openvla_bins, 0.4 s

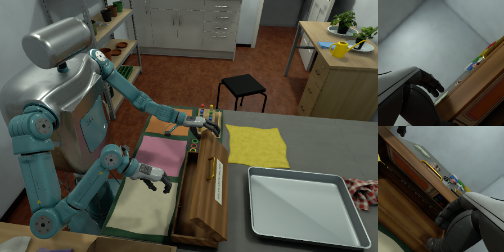R -107 228 867, 20 76 62, 97 -7 -23, 28, tips 15 25 124, 21 68 126, 4 68 125. L 93 49 1052, 62 68 39, -75 37 55, 65, tips 15 -7 124, 21 -86 126, 4 -86 125. Base. Camera 927, 0 -75 -66

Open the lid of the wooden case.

128 128 128 128 128 128 76 128 128 128 128 128 128 128 128 128 147 126 123 131 120 137 167 128 128 128 128 128 128 128 128 128 128 128 128
